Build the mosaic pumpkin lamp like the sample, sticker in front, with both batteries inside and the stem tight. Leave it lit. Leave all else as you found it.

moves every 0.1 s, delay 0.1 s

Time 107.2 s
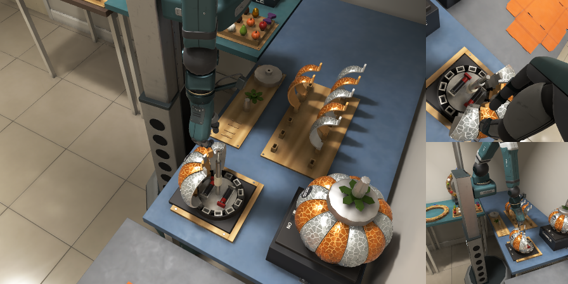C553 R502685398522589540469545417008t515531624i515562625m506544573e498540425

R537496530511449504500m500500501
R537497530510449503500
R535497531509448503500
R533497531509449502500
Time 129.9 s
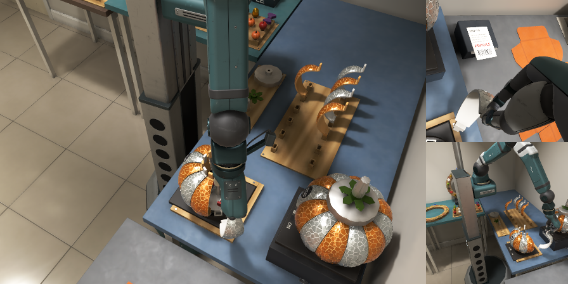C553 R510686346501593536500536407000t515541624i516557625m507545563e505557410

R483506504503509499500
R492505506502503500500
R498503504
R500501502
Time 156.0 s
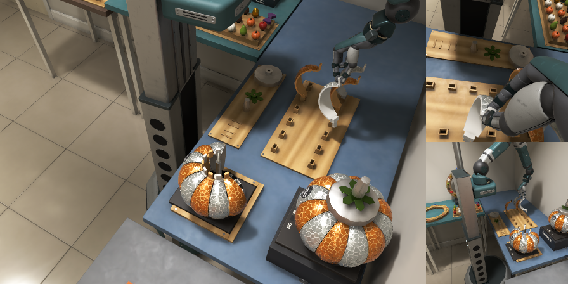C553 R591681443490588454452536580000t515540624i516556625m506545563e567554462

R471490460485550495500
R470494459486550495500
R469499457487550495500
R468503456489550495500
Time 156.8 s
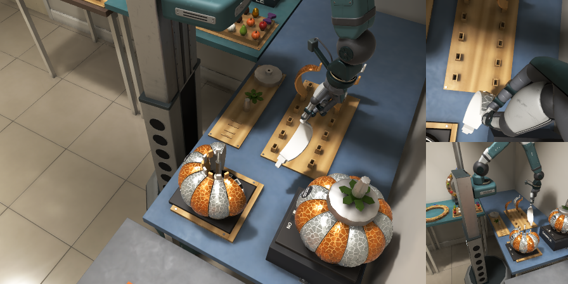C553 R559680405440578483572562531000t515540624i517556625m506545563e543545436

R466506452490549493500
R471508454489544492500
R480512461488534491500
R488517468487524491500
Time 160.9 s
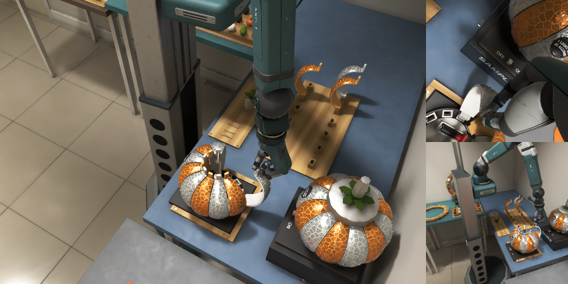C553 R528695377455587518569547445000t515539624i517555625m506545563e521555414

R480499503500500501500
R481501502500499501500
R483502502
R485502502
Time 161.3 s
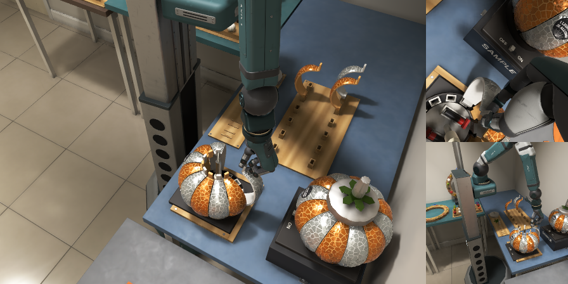C553 R521694378453587518569548445000t515537625i517554625m506545563e516553414

R487504502500500501500t503512496i501493498
R488505502
R489506501
R490508501
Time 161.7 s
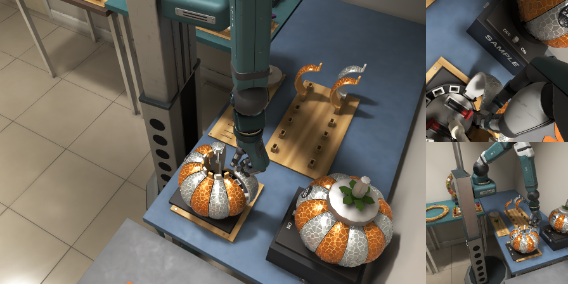C553 R516696379453586517568548445000t516536625i517553625m506545563e513553414

R491509501
hold
hold
R497501500
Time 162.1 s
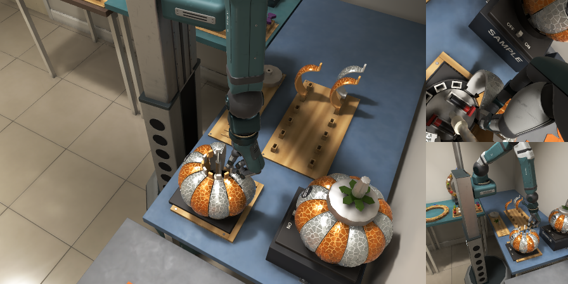C553 R514698379453586517568549445000t516535625i517553625m506545563e512555412

hold
Rt502511497i500496499
R498500500t501504499i500499499
R498499500t500499500i500501500
R498497499t500497500i500503500
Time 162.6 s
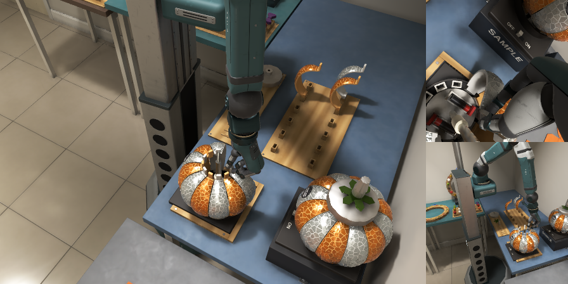C553 R513698379452586518568549445000t515534625i517554625m506545563e512555412

R498496499t500495500i500505500
R499494500t500495499i499507500m500499505
R501492501500499500500t500498499m500499504
R507488504501495501500t500500499m500499508
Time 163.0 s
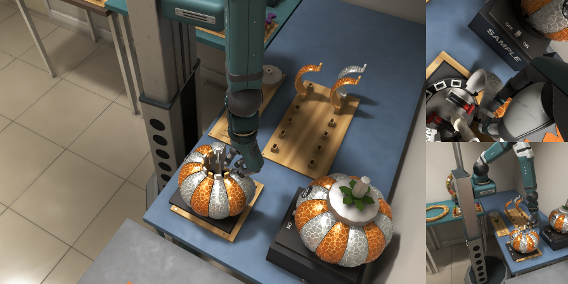C553 R513696379452586517568549445008t515530625i517560625m506544565e512554413

R516486509502489501500t500502500m500500504
R531490516504479503500m500501504
R543496524506470504500t500501500m500500502
R548498527506465504500m500500502
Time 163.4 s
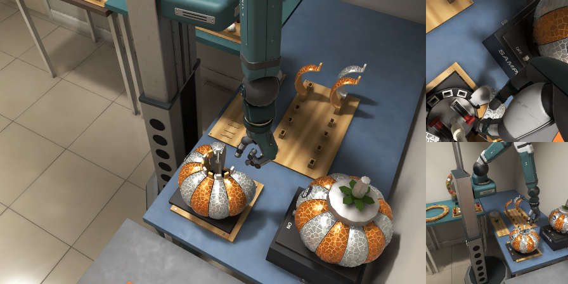C553 R523691384446584509577553466008t515531625i516562625m507544570e517550417

R549499529506463504500m500500502
R547499532506463505500m500500502
R545500535507463505500
R544500538507462505500
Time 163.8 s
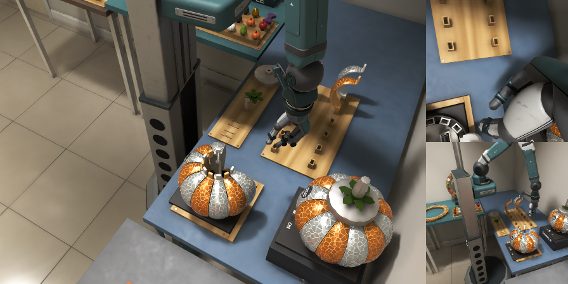C553 R543690396443580484579559516007t515531625i516562625m507544573e533549424

R541501539507462505500m500500501
R538501540507462505500
R537501540507462505500
R536502539508463505500
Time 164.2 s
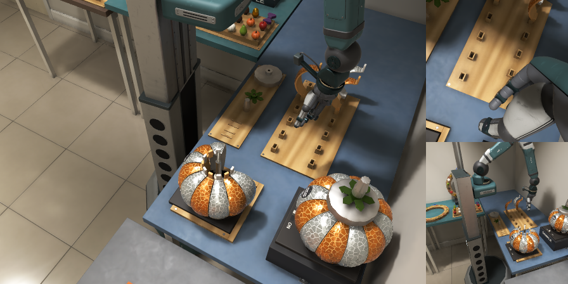C553 R562691413453579462551560562007t515531625i516562625m507544574e548550434

R536502538508463505500
R535501538508463505500
R535501537508464505500
R535501537508465505500
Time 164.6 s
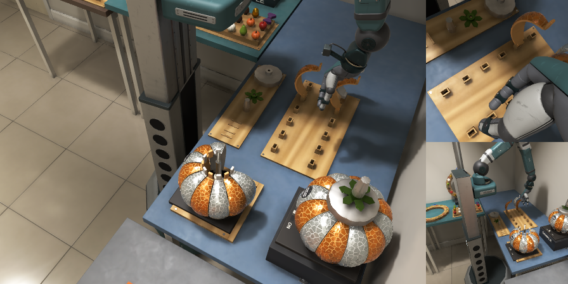C553 R579691430472582450503553585007t515531625i516562625m507544574e561553447

R535501536509466506500
R535501535509467506500
R536500534509469506500
R537499535509470506500
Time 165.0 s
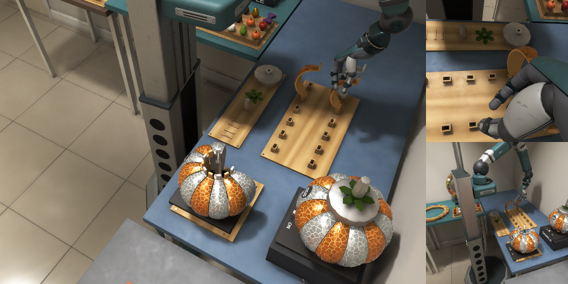C553 R596692447491587451455540580007t515531625i516562625m507544574e571559461

R536498535509471506500
R534494531508475506500
R530491526507480505500
R519499517504488503500
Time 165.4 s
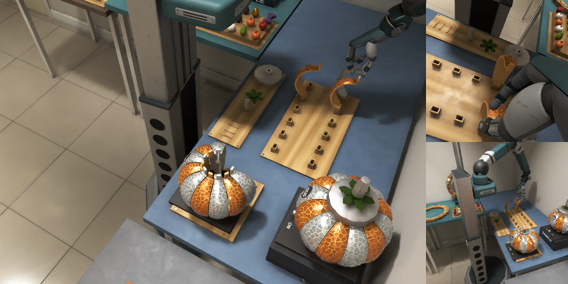C553 R612690463500592461423525559007t515531625i516562625m507544574e578568473

R509509508502494501500
R504509502
hold
hold
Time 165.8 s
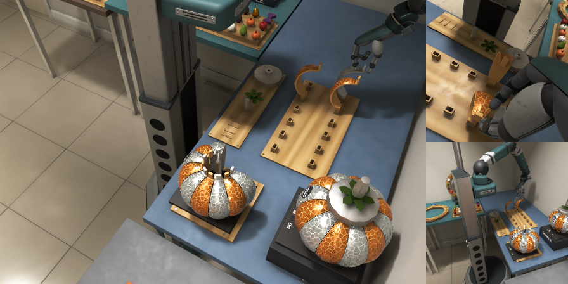C553 R616692466502593465417521552007t515531625i516562625m507544574e581573477

hold
R500500499
hold
R500500499
R500500499
hold
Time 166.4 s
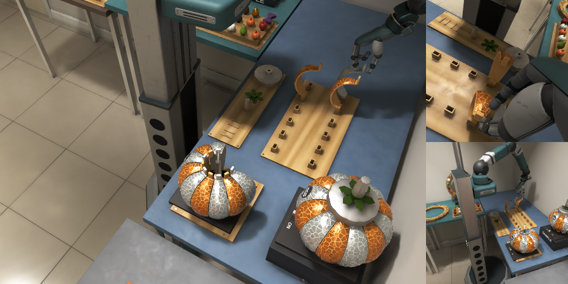C553 R616692466502593465418521552007t515531625i516562625m507544574e581573476

hold
R499508498
R497515496500501500500
R497516495
R498514495500501500500
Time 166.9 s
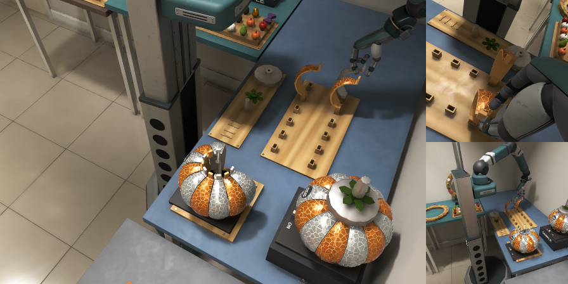C553 R616695465502594465418521553007t515531625i516562625m507544574e581576476

R498509497
hold
Ri499500501
Rt500505500i500497501
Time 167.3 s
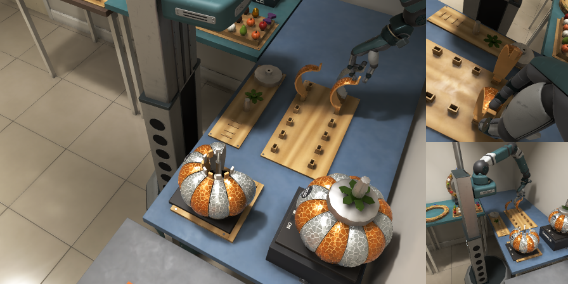C553 R615699464501594465418521554007t515531625i516562625m507544574e582578475

hold
Rt500505500i501494500
Rt500505500i501494500
Rt499505500i500494500
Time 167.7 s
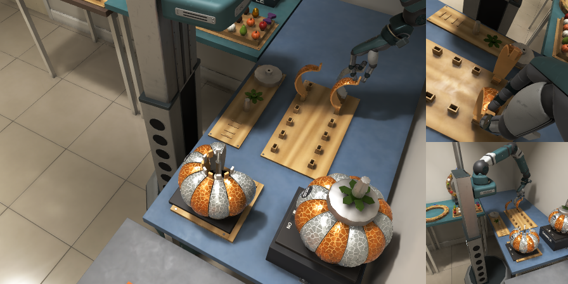C553 R615699464501594465418521554001t516535625i516559626m507544574e582578475

Rt499505500i500495500
Rt500504498i500495498
R500500500t501508497i501492497m500500498
Rt502511495i502489495m500500497
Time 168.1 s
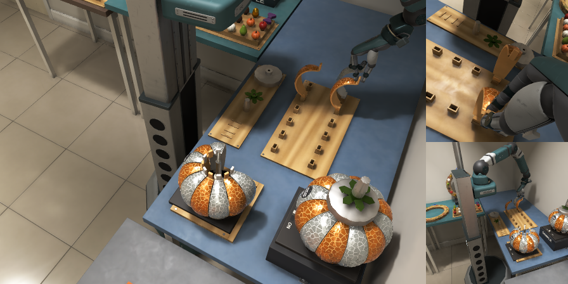C553 R615699464501594465418521554000t515537625i516555626m507544574e582578475

Rt502513495i502492496
Rt501512496i501494497m500500497
Rm500500497
hold
